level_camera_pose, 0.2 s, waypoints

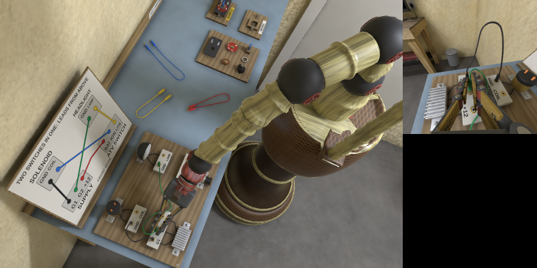R 26 1153 142, -44 57 -69, -85 -3 52, 9. Base. Camera 2127, 14 91 39, 99 -15 0
R507788285456557431415497552009 B500500500

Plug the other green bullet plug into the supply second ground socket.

R509789288456558431415497552000
